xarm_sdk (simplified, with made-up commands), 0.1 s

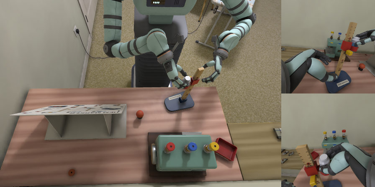R 497 64 231, 15 78 -61, 98 -21 -2, 25, tips 13 17 104, 21 55 105, 6 55 105. L 420 172 160, 26 -78 -57, -96 -28 -6, 38, tips 13 -14 105, 20 -65 105, 5 -65 106. Base. Camera 829 -129 757, -46 1 -89, 0 100 1
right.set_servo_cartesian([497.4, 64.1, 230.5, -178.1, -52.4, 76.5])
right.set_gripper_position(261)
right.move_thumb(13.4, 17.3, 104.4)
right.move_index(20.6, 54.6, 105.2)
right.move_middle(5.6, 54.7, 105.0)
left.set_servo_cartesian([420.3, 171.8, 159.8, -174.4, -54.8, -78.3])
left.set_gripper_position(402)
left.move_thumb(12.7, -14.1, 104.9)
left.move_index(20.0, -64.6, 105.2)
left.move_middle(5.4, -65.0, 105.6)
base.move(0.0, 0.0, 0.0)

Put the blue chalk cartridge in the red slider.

right.set_servo_cartesian([497.8, 64.0, 229.4, -178.0, -52.3, 76.3])
right.set_gripper_position(105)
right.move_thumb(13.4, 22.3, 103.4)
right.move_index(20.6, 52.6, 104.1)
right.move_middle(5.6, 51.7, 104.0)
left.set_servo_cartesian([415.1, 155.7, 145.4, -175.8, -56.2, -76.6])
left.set_gripper_position(516)
left.move_thumb(12.7, -6.1, 104.9)
left.move_index(20.0, -72.6, 105.2)
left.move_middle(5.4, -72.0, 105.6)
base.move(0.0, -0.1, 0.0)
